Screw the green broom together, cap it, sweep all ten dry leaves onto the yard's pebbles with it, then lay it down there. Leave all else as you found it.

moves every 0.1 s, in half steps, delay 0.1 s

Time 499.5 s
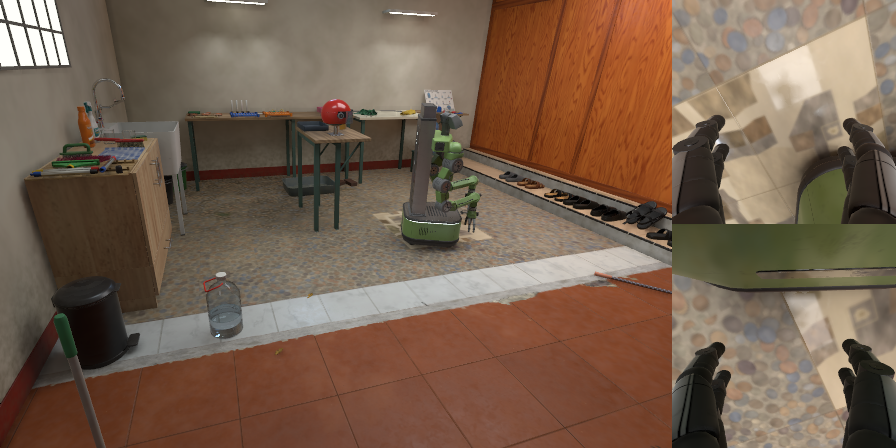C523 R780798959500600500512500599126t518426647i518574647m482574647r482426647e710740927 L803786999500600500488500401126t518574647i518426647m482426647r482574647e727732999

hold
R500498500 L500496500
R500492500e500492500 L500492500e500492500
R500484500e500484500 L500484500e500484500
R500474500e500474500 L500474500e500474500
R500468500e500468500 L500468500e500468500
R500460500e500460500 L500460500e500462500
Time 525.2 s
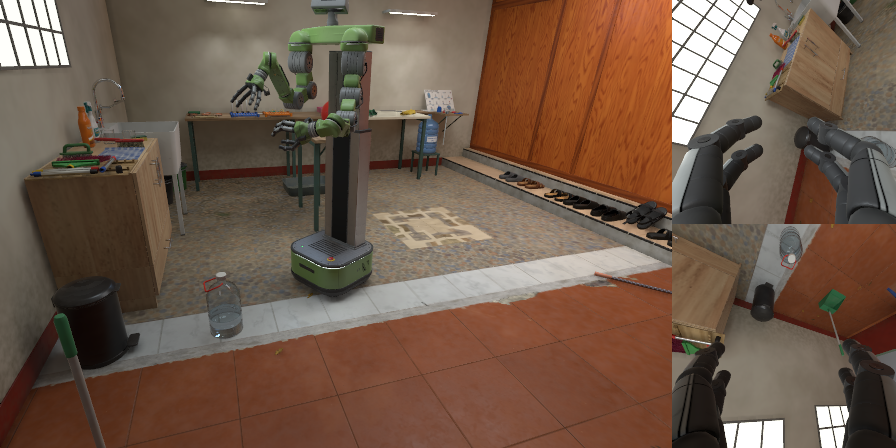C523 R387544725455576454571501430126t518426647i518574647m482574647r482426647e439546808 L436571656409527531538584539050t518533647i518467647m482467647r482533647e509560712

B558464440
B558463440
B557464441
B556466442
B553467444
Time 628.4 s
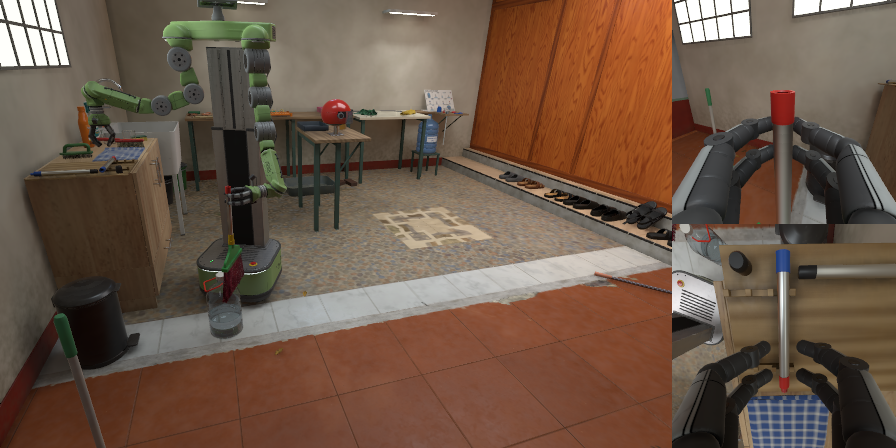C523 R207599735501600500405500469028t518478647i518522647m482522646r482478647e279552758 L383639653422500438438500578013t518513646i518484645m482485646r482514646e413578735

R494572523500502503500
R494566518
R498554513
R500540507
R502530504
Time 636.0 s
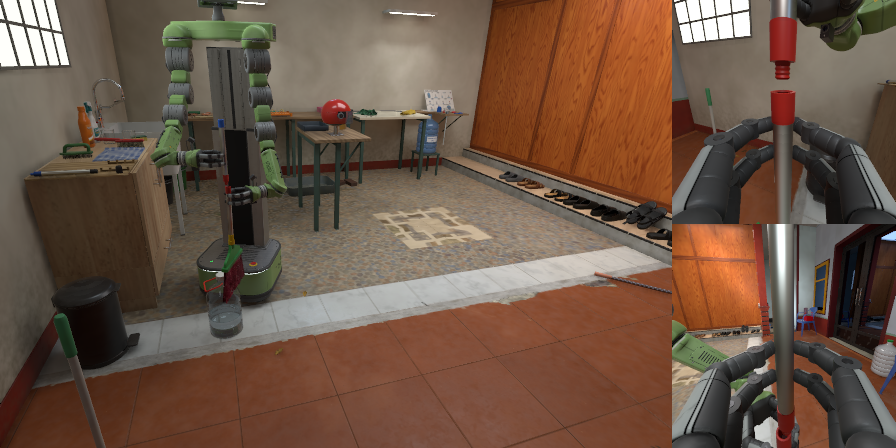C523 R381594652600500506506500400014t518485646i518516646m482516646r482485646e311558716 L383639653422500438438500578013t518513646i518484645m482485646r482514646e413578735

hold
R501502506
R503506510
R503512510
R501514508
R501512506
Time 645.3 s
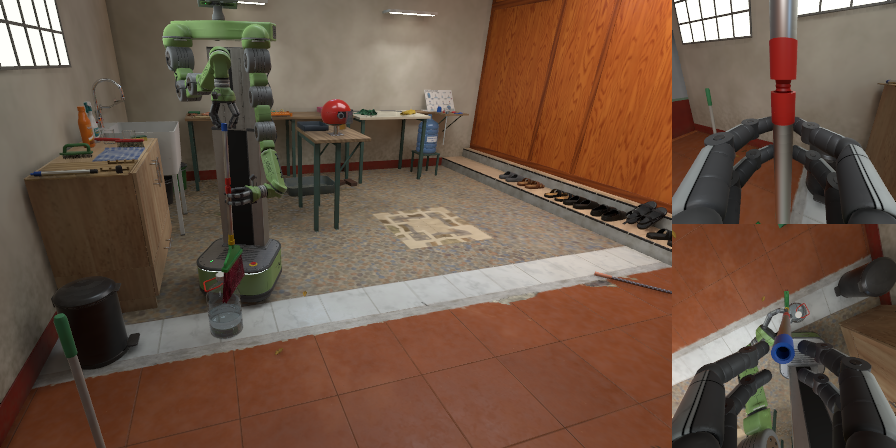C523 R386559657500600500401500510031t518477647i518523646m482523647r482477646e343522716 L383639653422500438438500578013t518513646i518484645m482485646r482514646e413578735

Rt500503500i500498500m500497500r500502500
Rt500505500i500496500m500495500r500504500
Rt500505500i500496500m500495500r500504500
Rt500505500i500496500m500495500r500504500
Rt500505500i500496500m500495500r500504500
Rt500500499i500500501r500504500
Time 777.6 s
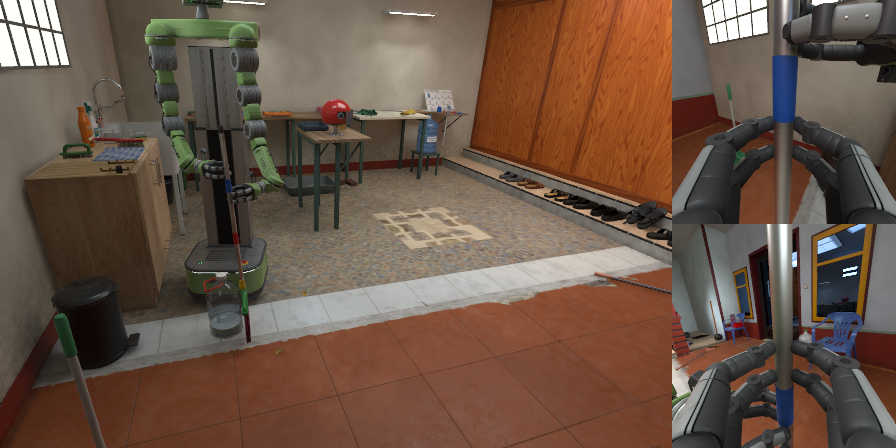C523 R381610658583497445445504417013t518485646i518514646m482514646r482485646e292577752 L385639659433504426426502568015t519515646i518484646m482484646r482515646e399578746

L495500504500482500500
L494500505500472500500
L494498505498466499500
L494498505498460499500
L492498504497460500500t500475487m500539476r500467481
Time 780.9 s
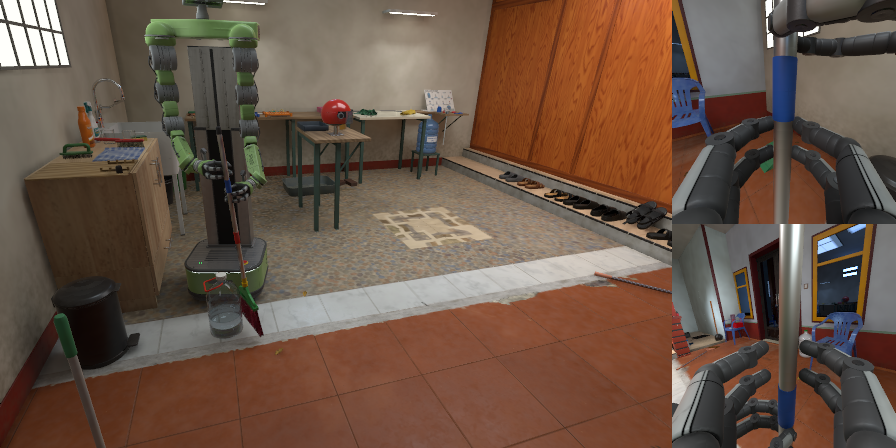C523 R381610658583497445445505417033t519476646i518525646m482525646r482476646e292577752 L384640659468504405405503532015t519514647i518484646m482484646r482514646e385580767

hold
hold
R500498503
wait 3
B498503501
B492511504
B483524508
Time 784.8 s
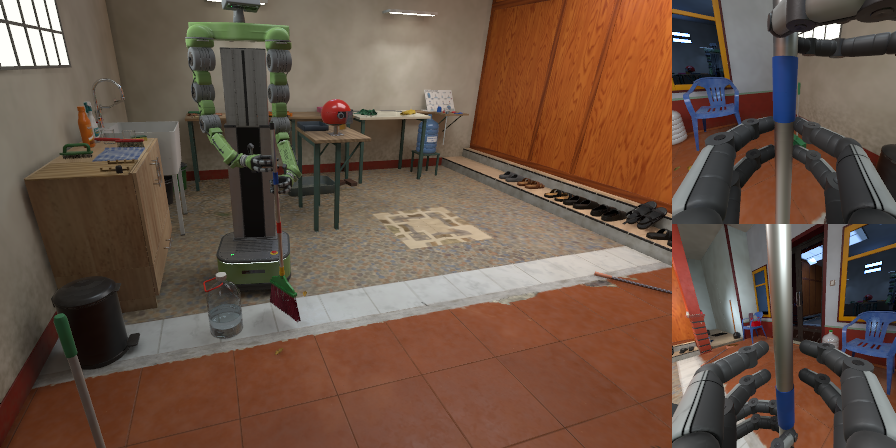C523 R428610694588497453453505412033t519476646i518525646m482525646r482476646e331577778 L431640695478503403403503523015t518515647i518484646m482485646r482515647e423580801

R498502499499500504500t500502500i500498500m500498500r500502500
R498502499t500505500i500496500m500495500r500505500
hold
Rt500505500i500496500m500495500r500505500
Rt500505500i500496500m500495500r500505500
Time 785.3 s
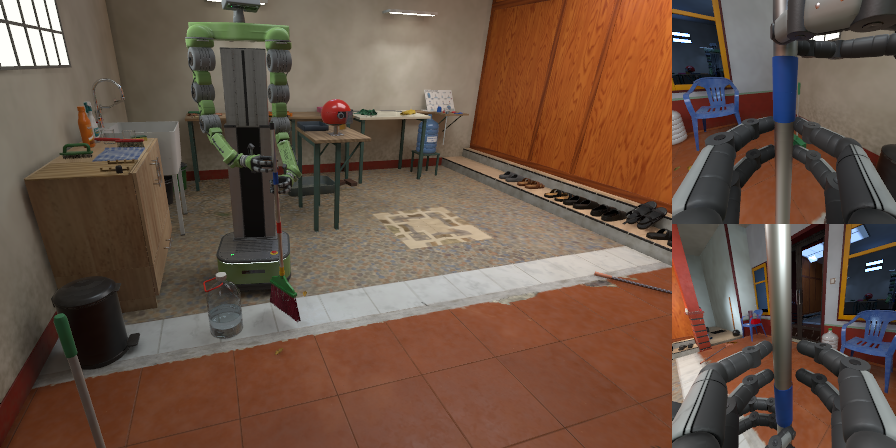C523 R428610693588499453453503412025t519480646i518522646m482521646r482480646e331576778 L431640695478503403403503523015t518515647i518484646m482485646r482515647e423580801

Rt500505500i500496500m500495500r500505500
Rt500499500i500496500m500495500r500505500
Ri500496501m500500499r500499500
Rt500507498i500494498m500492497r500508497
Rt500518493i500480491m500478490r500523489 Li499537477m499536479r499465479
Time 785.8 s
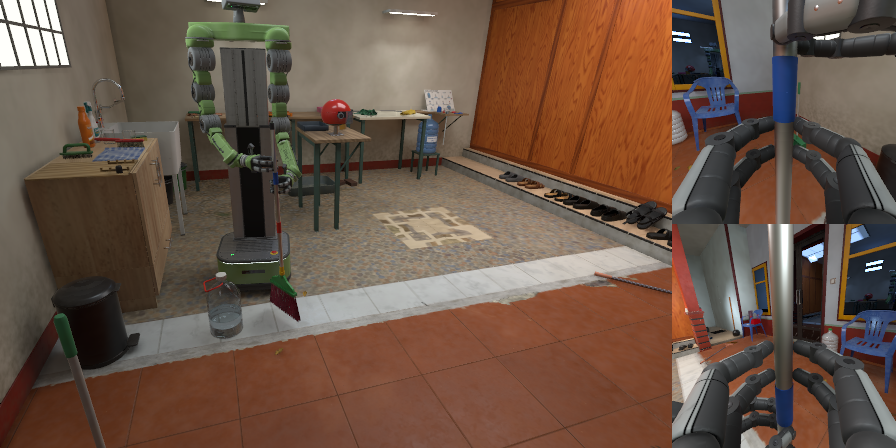C523 R428610693588499453453503412019t519482647i518517647m482517646r482482647e331576778 L431640694478503403403503523015t518515647i518484646m482485646r482515647e423580802

Rt500527487i500468482m500466482r500536480
Rt500527486i500465479m500463479r500537478
Rm500464479
Rr500536479
Ri500466480
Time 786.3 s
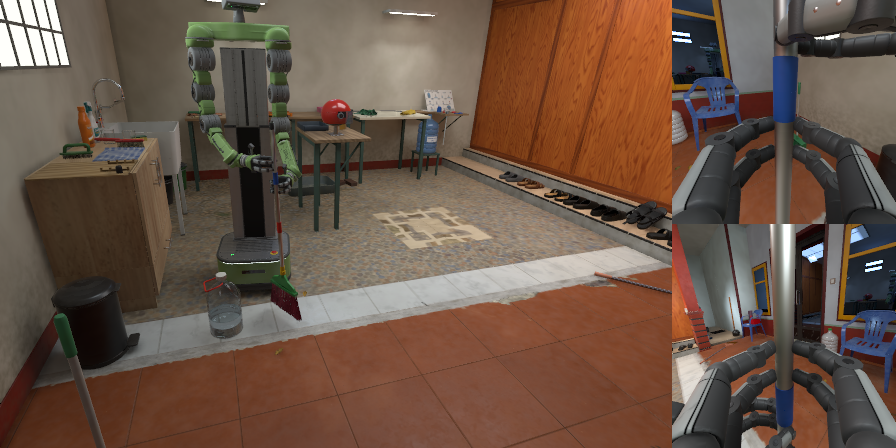C523 R428610693588499453453503412014t519486646i518516645m482515646r482485646e331576778 L431640694478503403403503522015t518515647i518484646m482485646r482515647e423580802

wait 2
Lt500486495i500520491m500520492r500480492
Lt500499500i500501500m500501500r500499500
Lt500501500i500499500m500499500r500501500
Lt500501500i500499500m500499500
Lt500501499i500499499m500499499r500501499
Lt500502499i500498499m500498499r500502499
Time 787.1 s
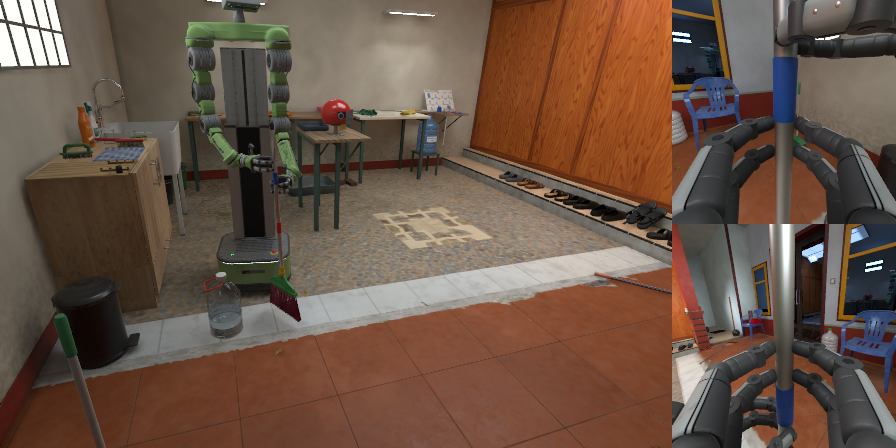C523 R428610693588499453453503412014t519486646i518516645m482515646r482485646e331576778 L431639695478503403403503522020t518518648i518482646m482482646r482518647e423580802

Lt500509499i500491500m500491500r500509499
Li500491501
Lt500505500i500495501m500494501r500506500
Lr500502500
R499494502498498499500 L499498502500502500500
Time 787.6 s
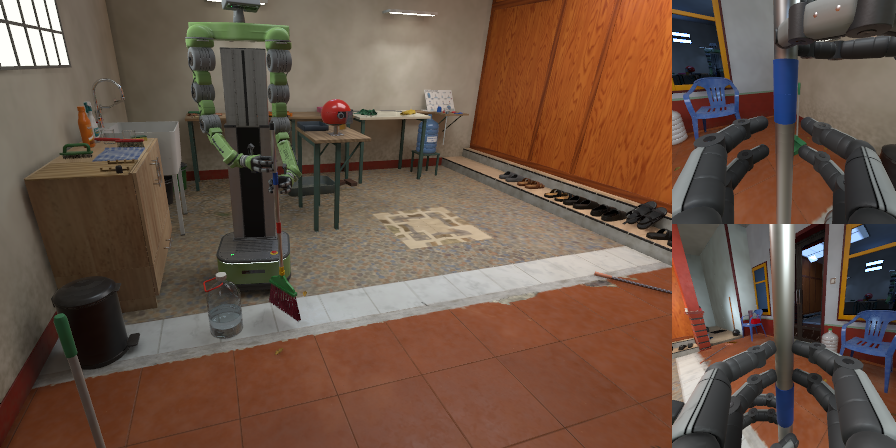C523 R428610693588499453453503412014t519486646i518516645m482515646r482485646e331576778 L431639694478503403403503523036t518526647i518474646m482474646r482526646e423580802

R500492500498492499500 L499494502500508500500
R500486497498484499500 L502488501499514502500
R498482496499476502500 L503484500499522502500
R496480495499470502500 L502480497499530502500
R498476496499466502500 L502478497499534502500
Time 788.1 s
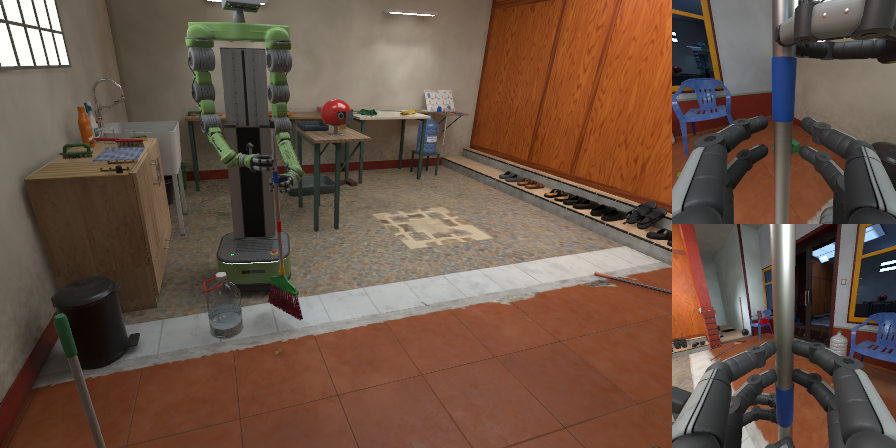C523 R428608693593498462462502407014t519486646i518516645m482515646r482485646e333576775 L431638694469502405405502531036t518526647i518474646m482474647r482526646e424580799

R499476494500464500500 L502478497499534502500
R499476494499464502500 L502478497499534502500
R499476494497464500500 L503478495500534503500
R499476494497464500500 L503478495500534503500
R499476494499466502500 L502478497500534500500
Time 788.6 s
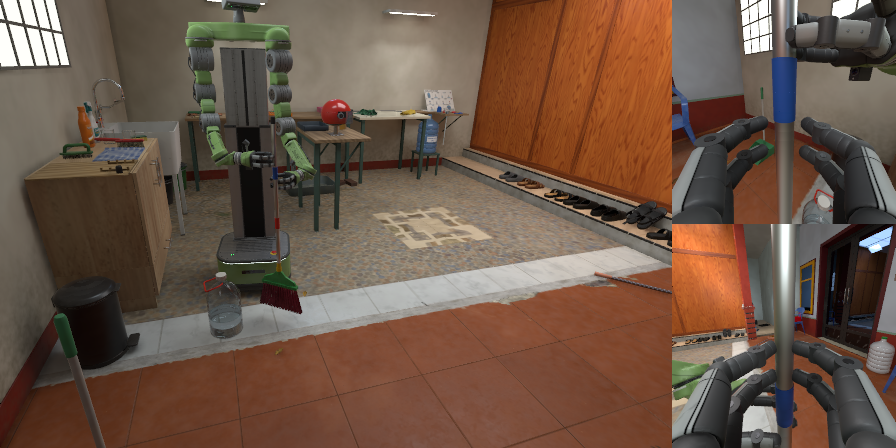C523 R429603692600499492492500400014t519486646i518516645m482515646r482485646e337572762 L431632694442501418418501558036t518526647i518474646m482474647r482526646e432579789

R499476494499466502500 L502478497500532500500
R500478497498470499500 L501480498499528502500
R498482499498478499500 L500484497499520502500
R497490500500488500500 L498490499500512500500
hold
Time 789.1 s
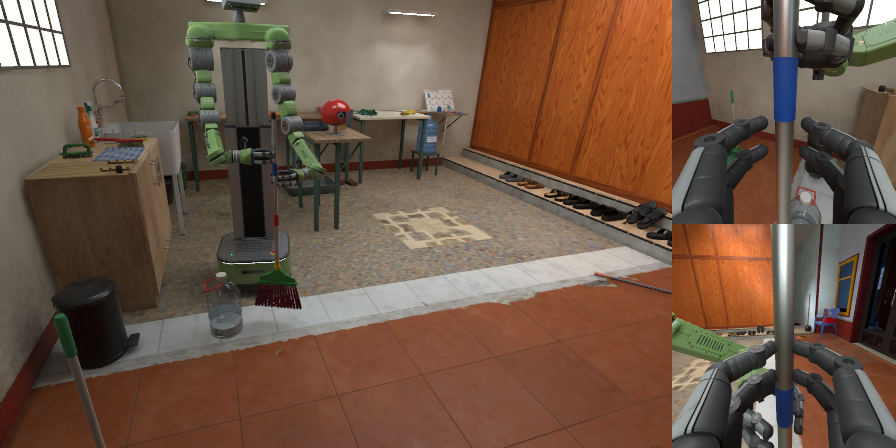C523 R429599691598500519519499402014t519486646i518516645m482515646r482485646e342566745 L432628693424500435435500576036t518526647i518474646m482474647r482526646e443575777

hold
hold
hold
R499496502
hold
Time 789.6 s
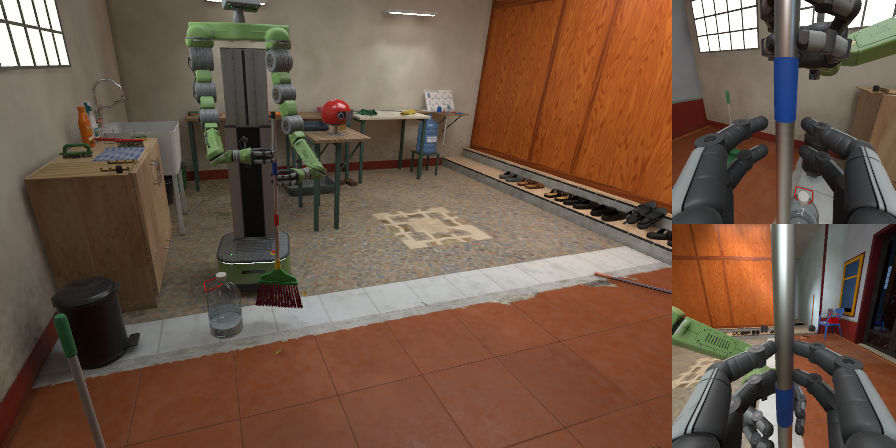C523 R428598691598500521521499402014t519486646i518516645m482515646r482485646e342565744 L432627693423500437437500577036t518526647i518474646m482474647r482526646e444575776

hold
hold
hold
hold
hold
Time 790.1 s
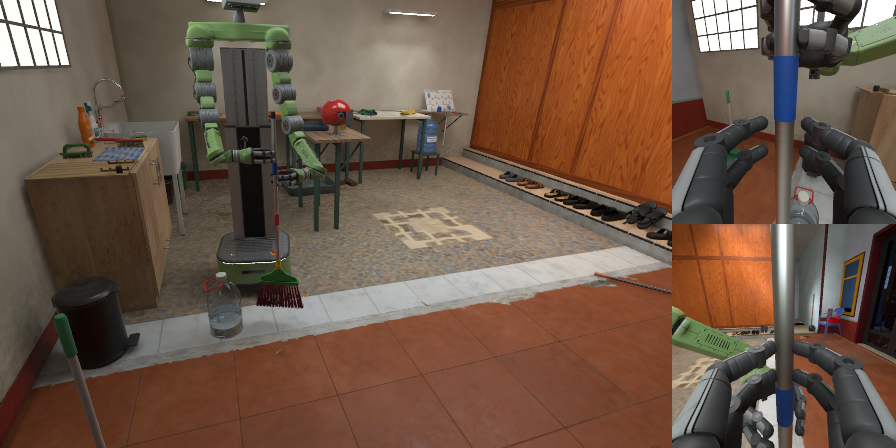C523 R429598691598500521521499402014t519486646i518516645m482515646r482485646e342565744 L432628693423500437437500577036t518526647i518474646m482474647r482526646e444575776

hold
hold
Ri500466481m500463478r500535480
hold
hold
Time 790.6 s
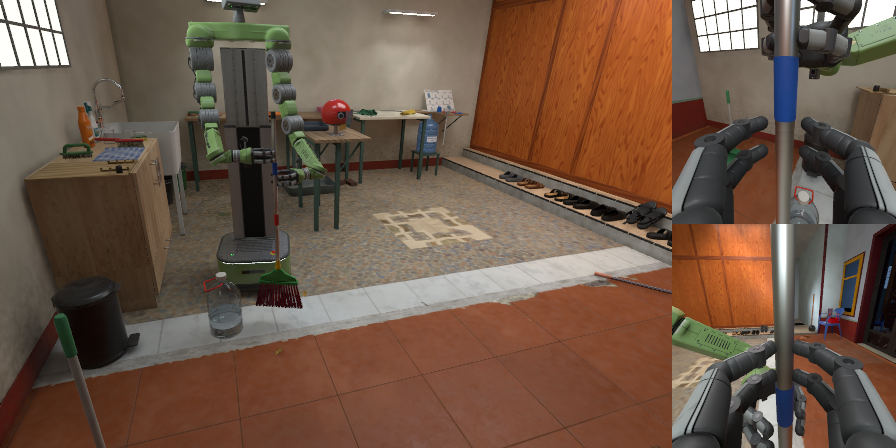C523 R429598691598500521521500402014t519486646i518516645m482515646r482485646e342565744 L432628693423500437437500577036t518526647i518474646m482474647r482526646e444575776

hold
hold
hold
hold
hold
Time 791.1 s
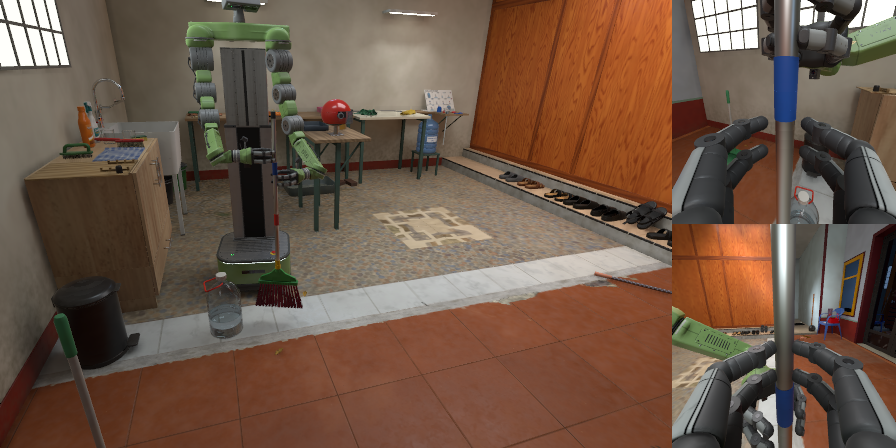C523 R429598691598500521521500402014t519486646i518516645m482515646r482485646e342565744 L432628693423500437437500577036t518526647i518474646m482474647r482526646e444575776

hold
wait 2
L496498502
L494498501t500497500i500503500m500503500r500498500
Lt500495500i500505500m500505500r500496500
Lt500495500m500505500
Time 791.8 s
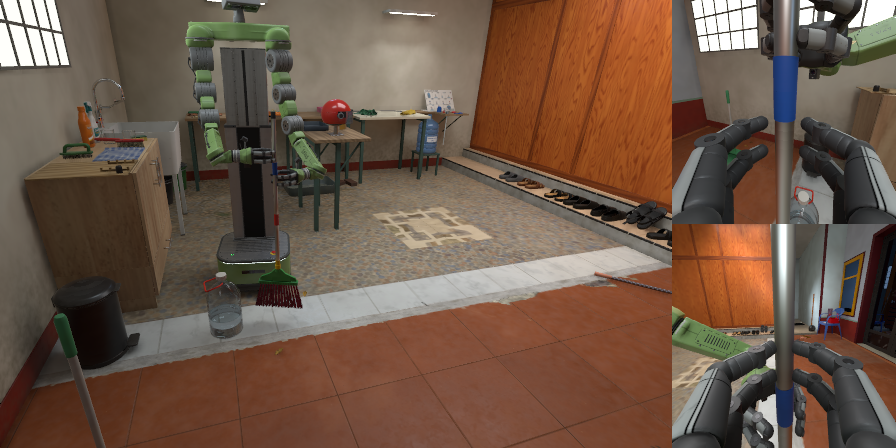C523 R429598691598500521521499402014t519486646i518516645m482515646r482485646e342565744 L431628693423500437437500577035t518525647i518475646m482474647r482526646e443575776

Lt500495500i500505500m500505500r500496500
Lt500495500i500505500m500505500r500496500
Lt500495500i500505500m500505500r500496500
Lt500495500i500505500m500505500r500496500
Lt500500499i500501500m500505500r500496500
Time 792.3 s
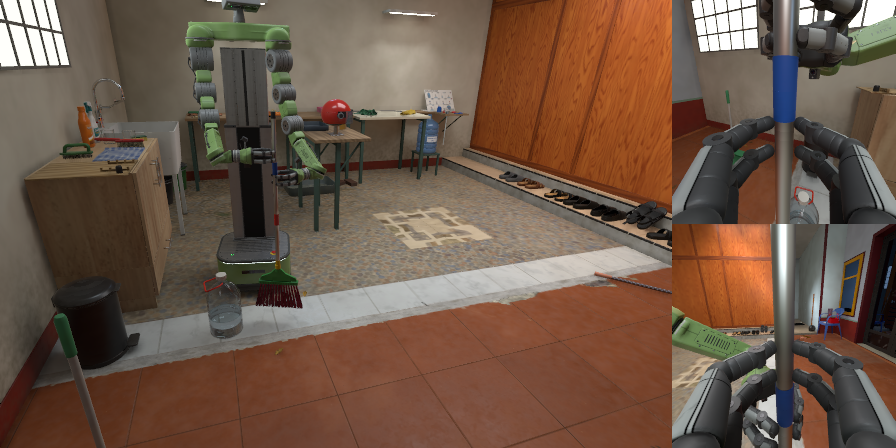C523 R429598691598500521521499402014t519486646i518516645m482515646r482485646e342565744 L431628693423500437437500577020t518517647i518482647m482482647r482520646e443575776

Li500499500m500501500r500496501
Lt500497499i500502499m500502499r500499500
Lt500487496i500517494m500516494r500486495
Lt500478491i500530486m500530485r500472486
Lt500472486i500538478m500539477r500464479
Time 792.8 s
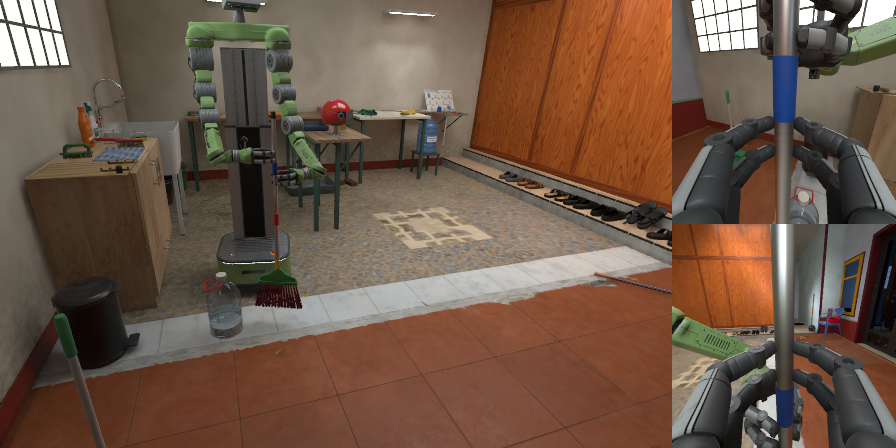C523 R429598691598500521521499402014t519486646i518516645m482515646r482485646e342565744 L431628693423500437437500577017t518516646i518483647m482483647r482517647e443575776

Lt500473486m500537477
Lm500537478
Lr500466480
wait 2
R499498502t500520490i500474488m500471485r500527487
Rt500507497i500490497m500489496r500510497
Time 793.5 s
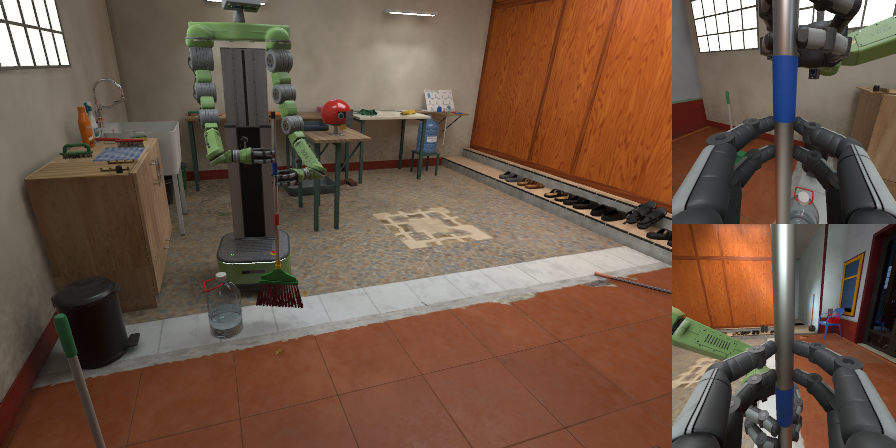C523 R429598691598500521521500402014t519486646i518516646m482515646r482485646e342565744 L431628693422500437437500578015t518515646i518484646m482485646r482516646e443575776

Rt500499500i500501500m500501500r500499500
R498498503t500499500m500501500
Rt500498500i500501500m500501500r500499500
Rt500498500i500501500m500501500r500499500
Rt500494500i500505500m500505500r500494500
Ri500507500m500506500r500493500
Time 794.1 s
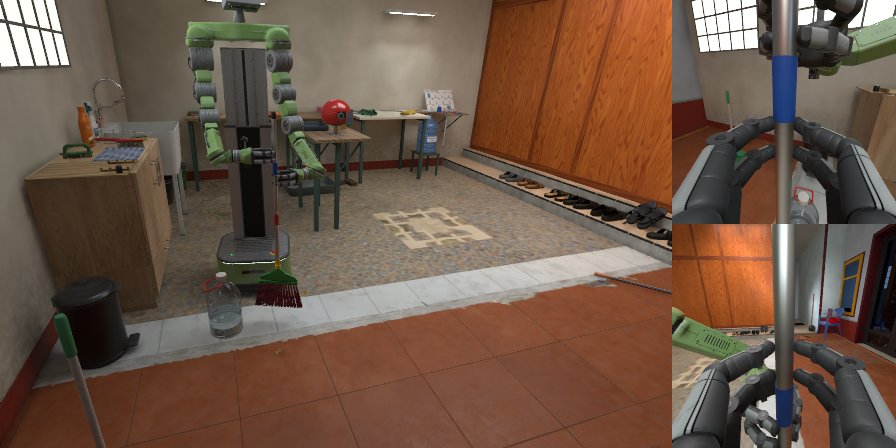C523 R429598691598500521521500402020t519483646i518518646m482518646r482482647e342565744 L431628693423500437437500577015t518515646i518484646m482485646r482516646e443575776

Rt500496500i500505500r500495500
Rt500498500i500501500m500502500
R496498502
R492498501
R484498498t500497500i500502500m500503500r500498500
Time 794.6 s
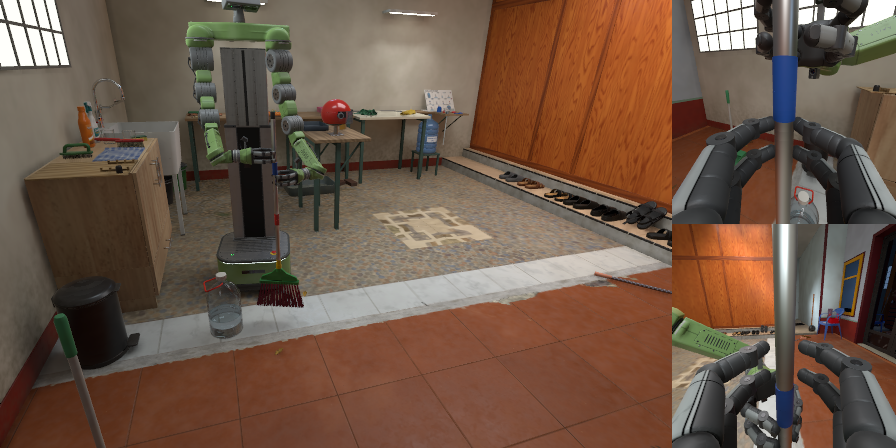C523 R429598691598500521521500402031t519477646i518524646m482523646r482476647e342565744 L431628693423500437437500577015t518515646i518484646m482485646r482516646e443575776

R471498496
R455498490499500502500t500497500i500503500r500497500
R435494481502504504500t500496500i500504500m500504500r500496500
R419488469504510508500
R405482457508516513500
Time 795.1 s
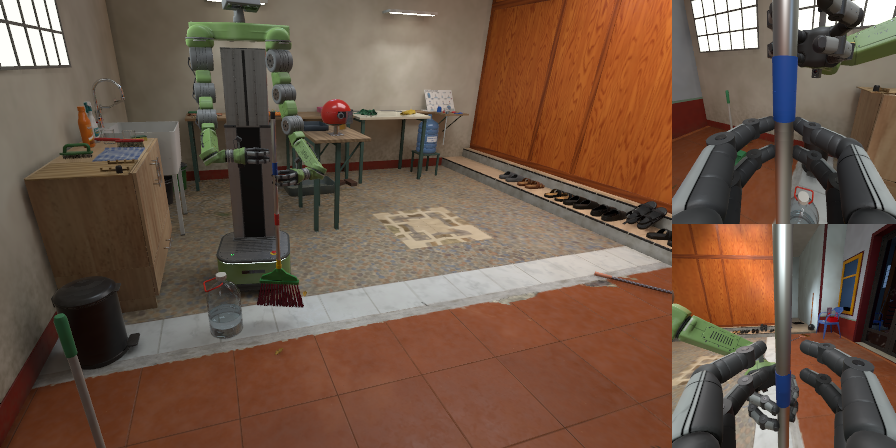C523 R420598688598501520520500402037t519473646i518526646m482527646r482473647e338566744 L431628693423500437437500577015t518515646i518484646m482485646r482516646e443575776

R396476445508520516500
R390474441510524520500
R384474442511526523500
R381476447511526523500
R376478453512526521500
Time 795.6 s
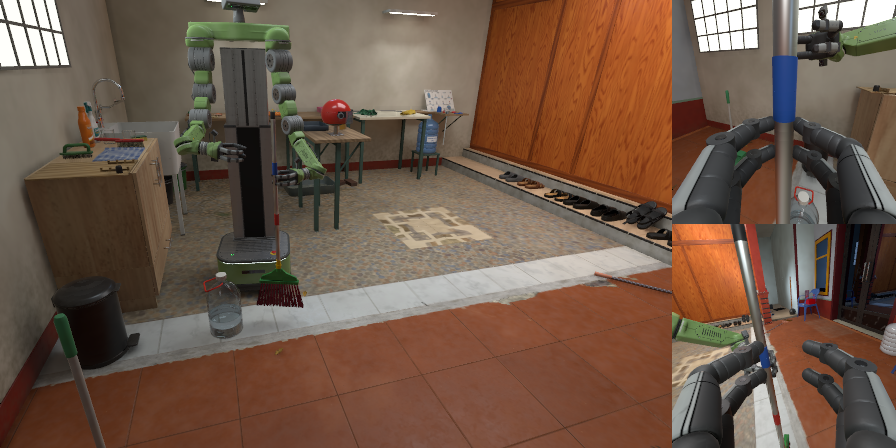C523 R393593674599515502500510400042t519471646i518529646m482529647r482471647e328566748 L431628693423500437437500577015t518515646i518484646m482485646r482516646e443575776

R370482461512526521500
R369482470511526523500
R368486479511526523500
R366486485512524521500
R365490492510524520500
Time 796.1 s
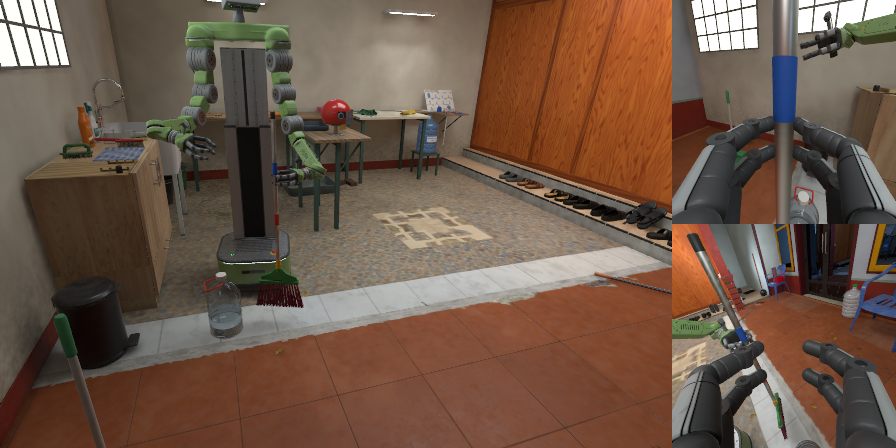C523 R360589664592535482475517405042t519471646i518529646m482529647r482471647e319563750 L431628693423500437437500577015t518515646i518484646m482485646r482516646e443575776

R365490499509524521500
R365494507511524523500
R366496515512524521500
R366498522512524521500
R367500530510524520500
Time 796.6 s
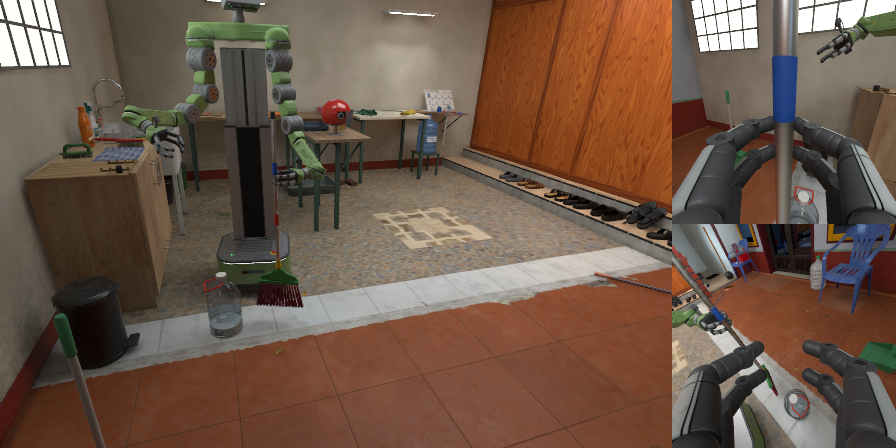C523 R325588663579553468452520415042t519471646i518529646m482529647r482471647e311559752 L431628693423500437437500577015t518515646i518484646m482485646r482516646e443575776

R368502536509524521500
R372504541509524521500
R376504546512522521500
R380508554510522520500
R382510558510522520500
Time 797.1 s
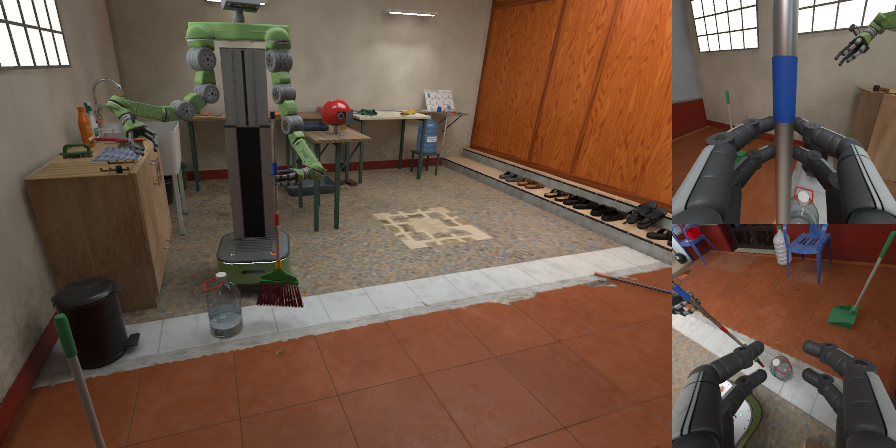C523 R291589672560568458432517429042t519471646i518529646m482529647r482471647e303556756 L431628693423500437437500577015t518515646i518484646m482485646r482516646e443575776

R384510562510522520500
R386512566510522520500
R389514573510520520500e476504520
R391516580510520520500e478508521
R395516582510522520500e479508522 Le502496497
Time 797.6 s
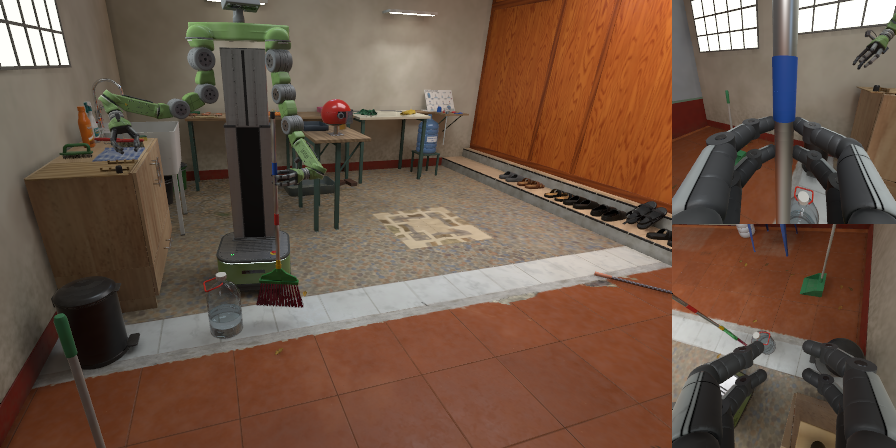C523 R261593688539580455417510445042t519471646i518529646m482529647r482471647e297556762 L431628693423500437437500577015t518515646i518484646m482485646r482516646e443575776

R405516577509520519500e482506522
R419514568508516516500e483504517
R443510548506512512500 Lt500474487r500465479
R463506530504508508500
R484502516
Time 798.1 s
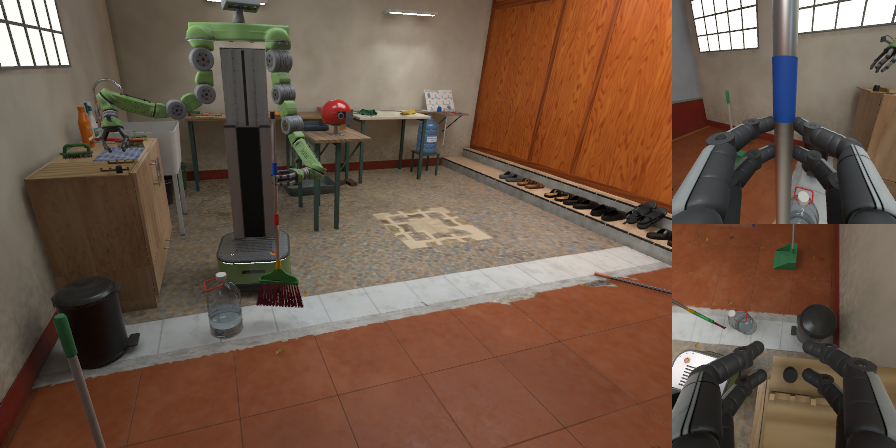C523 R238597706521587456409502459042t519471646i518529646m482529647r482471647e292557767 L431628693423500437437500577015t518515646i518484646m482485646r482516646e443575776

R495500507
hold
hold
hold
hold
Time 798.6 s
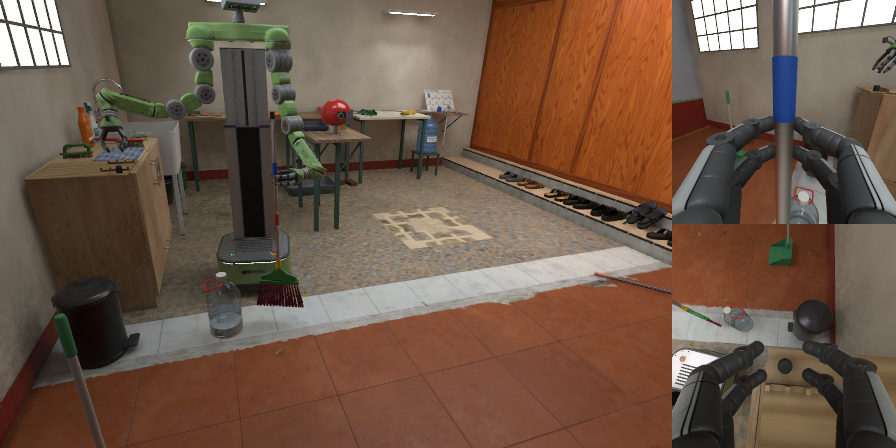C523 R235597707519588457408500461042t519471646i518529646m482529647r482471647e292557767 L431628693423500437437500577015t518515646i518484646m482485646r482516646e443575776

R503498502
hold
R503498502
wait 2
R502510501r500501500
R500526500t500504499i500495499m500494499r500506499
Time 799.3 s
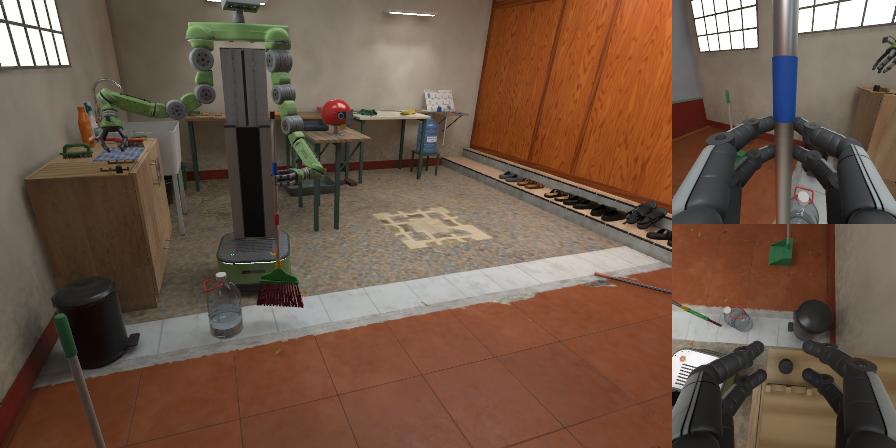C523 R236597707519588457408500461042t519471646i518529646m482529647r482471647e292557767 L431628693423500437437500577015t518515646i518484646m482485646r482516646e443575776

R498550499t500501500i500499500m500499500r500501500
R500566497t500503499i500495499m500495499r500505499
R501570498t500499501i500502501m500502501r500498501
R501560498
R500546500
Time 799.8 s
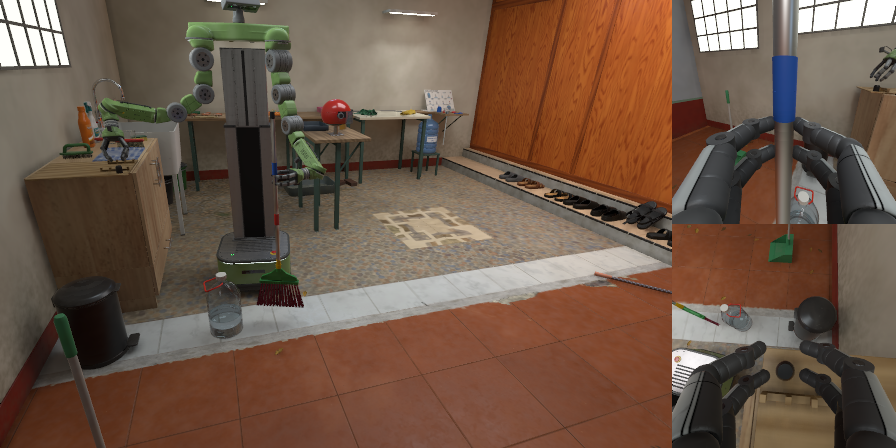C523 R236610706519588457408501461036t519473646i518525646m482526646r482475646e293561767 L431628693423500437437500577015t518515646i518484646m482485646r482516646e443575776

R500536503m500501500r500498500
R500526503
R500516503
hold
hold
